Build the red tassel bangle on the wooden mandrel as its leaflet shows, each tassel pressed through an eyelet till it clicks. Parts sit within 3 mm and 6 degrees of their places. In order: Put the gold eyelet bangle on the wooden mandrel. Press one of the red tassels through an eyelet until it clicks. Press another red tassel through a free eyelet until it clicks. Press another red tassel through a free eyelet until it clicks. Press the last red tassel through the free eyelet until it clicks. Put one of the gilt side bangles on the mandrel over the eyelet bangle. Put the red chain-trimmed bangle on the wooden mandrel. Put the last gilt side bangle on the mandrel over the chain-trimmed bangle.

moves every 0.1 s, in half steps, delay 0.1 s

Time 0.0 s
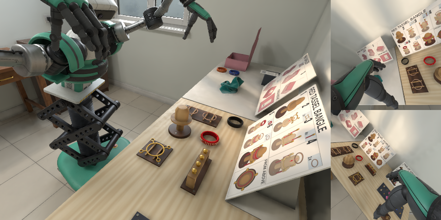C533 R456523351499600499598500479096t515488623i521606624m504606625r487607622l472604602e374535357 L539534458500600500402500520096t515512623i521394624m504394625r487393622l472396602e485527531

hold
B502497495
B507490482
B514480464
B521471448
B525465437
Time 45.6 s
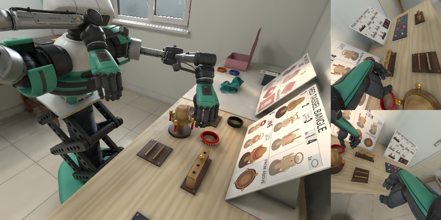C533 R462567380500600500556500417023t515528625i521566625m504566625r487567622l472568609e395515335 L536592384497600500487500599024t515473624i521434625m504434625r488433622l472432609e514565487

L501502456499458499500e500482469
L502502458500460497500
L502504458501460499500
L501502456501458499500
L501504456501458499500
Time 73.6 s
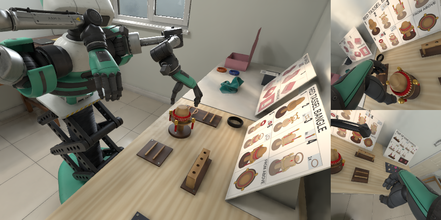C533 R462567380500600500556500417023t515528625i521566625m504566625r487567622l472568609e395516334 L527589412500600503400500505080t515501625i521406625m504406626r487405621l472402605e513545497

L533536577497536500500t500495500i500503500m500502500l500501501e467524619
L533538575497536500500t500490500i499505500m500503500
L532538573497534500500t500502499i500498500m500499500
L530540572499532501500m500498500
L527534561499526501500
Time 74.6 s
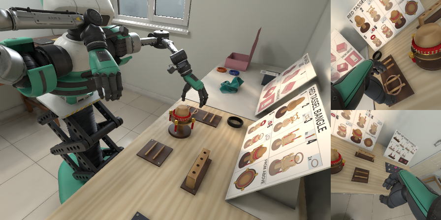C533 R462567380500600500556500417023t515528625i521566625m504566625r487567622l472568609e395515334 L540606443500600500414500550079t515500624i521407626m504406625r487406621l472405607e497556538

hold
hold
L499512501501500501500
L499526501
L500536500
L500538500
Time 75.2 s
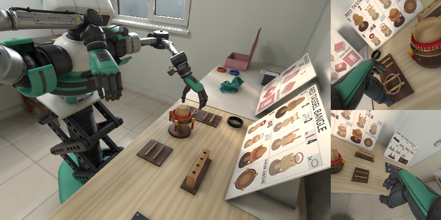C533 R462567380500600500556500417023t515528625i521566625m504566625r487567622l472568609e395515335 L540609443500600500414500551079t515500624i521407626m504406625r487406621l472405607e497556538

L500534500
L499528501
hold
hold
L500500500
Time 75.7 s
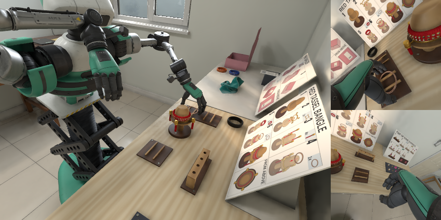C533 R462567380500600500556500417023t515528625i521566625m504566625r487567622l472568609e395515335 L541617443500600500414500551079t515500624i521407626m504406625r487406621l472405607e497558537

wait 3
Lt500496500i500502500m500503500r500504500l501509502
Lt500491500i500507500m500508500r500509500l501511502
Lt500489500i500511500m500512500r500511500
Lt500496500i500501500m500501500r500504500l500499501
Lt500492500i500502500m500500499r500503500l499500500
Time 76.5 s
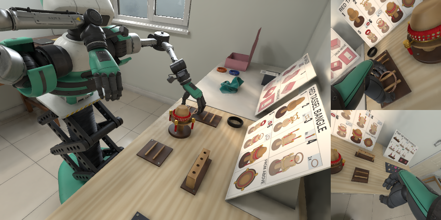C533 R462567380500600500556500417023t515528625i521566625m504566625r487567622l472568609e395515335 L541617443500600500414500551064t515493624i521414626m504414626r487415621l473415609e497558537

Lt500489500i500503500
L500498500t500491500m500503500
L500486500t500491500i499507500m500505500r500502500l500501500
L499472499
L497456494
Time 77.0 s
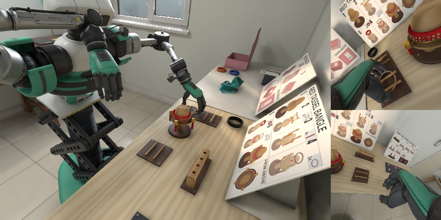C533 R462567380500600500556500417023t515528625i521566625m504566625r487567622l472568609e395515334 L541615443500600500414500551063t515490625i521413626m504413625r487417621l472416609e497558537

L494440489i500506500r500501500
L488426472e515476481
L481418456
L473420439
L468428430
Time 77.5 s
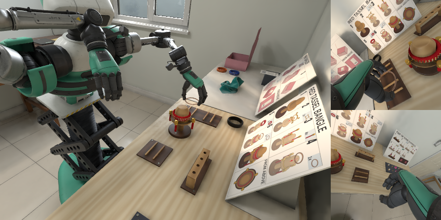C533 R462567380500600500556500417023t515528625i521566625m504566625r487567622l472568609e395515335 L538599436500600500414500551062t515491625i521413626m504413625r487418621l472416609e499554534

L465438421
L464444417
L461456414e533466418
L461466417e526466419
L465482427
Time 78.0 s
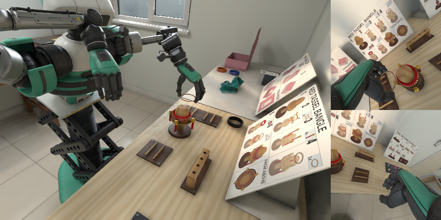C533 R462567380500600500556500417023t515528625i521566625m504566625r487567622l472568609e395515335 L529585416500600500414500551062t515491625i521413626m504413625r487419621l472416609e509547516

L473496439
L484510462
L491516480t501490500
L497512494497500500500
hold
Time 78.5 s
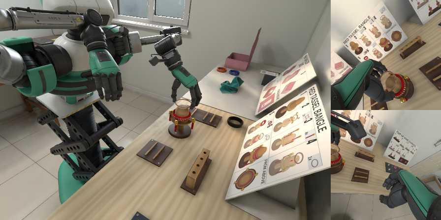C533 R462567380500600500556500417023t515528625i521566625m504566625r487567622l472568609e395515335 L524585405500600501414499551062t515491625i521413626m504413625r487419621l472416609e512544502

hold
L499500501
hold
L499506501
L499518501
L499528501
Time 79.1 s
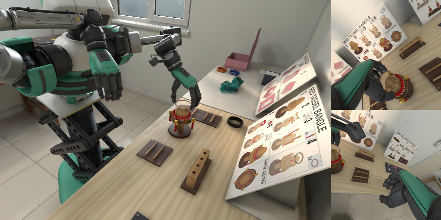C533 R462567380500600500556500417023t515528625i521566625m504566625r487567622l472568609e395515335 L524586405500600500414500551062t515490625i521413626m504413625r487419621l472416609e512544503

L499532501
L497530500
L497526500
L499516501
L500506500
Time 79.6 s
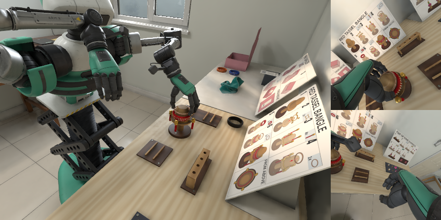C533 R462567380500600500556500417023t515528625i521566625m504566625r487567622l472568609e395515335 L523593405500600500414500551062t515490625i521413626m504413625r487419621l472416609e513548503

hold
hold
hold
Lt501494500i500504500m500502500
Lt500499500i500501500m500501500
Lt500501500i500499500m500499500r500499500l500499500
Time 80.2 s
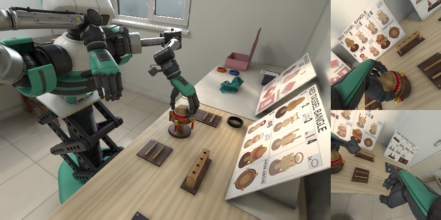C533 R462567380500600500556500417023t515528625i521566625m504566625r487567622l472568609e395515335 L523594405500600500414500551063t515491625i521413626m504413625r487419621l472416609e513548503

Lt500501500i500498500m500498500r500498500l500498500
Lt500502500i500498500m500497500r500497500l500497500
Lt500502500i500497500m500497500r500497500l500499500
Lt500507500i500495500m500495500r500491500l500493499
Lr500490500l500492498
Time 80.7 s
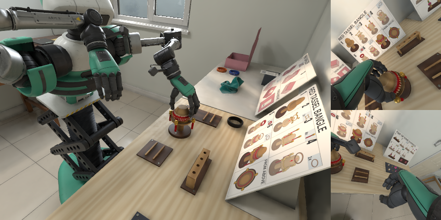C533 R462567380500600500556500417023t515528625i521566625m504566625r487567622l472568609e395515335 L523594405500600500414500551069t515494625i521410626m504409625r487415621l472413609e513548503

hold
Ll500497499
L500494500t500501500
L500480500
L501460504e497480506
